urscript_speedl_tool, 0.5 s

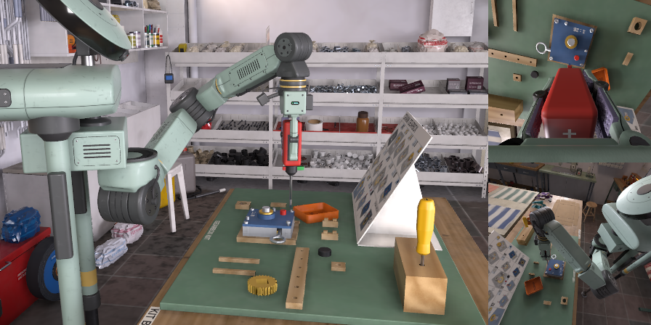R 114 275 1273, 0 100 0, -5 0 100, 42. Base. Camera 502, 0 23 97, 100 1 0

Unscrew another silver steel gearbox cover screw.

speedl(in_tool([-0.015, 0.068, 0.035, 0.00, 0.00, 0.00]), a=5)
rq_move(187)
set_base([0.000, 0.000, 0.000])
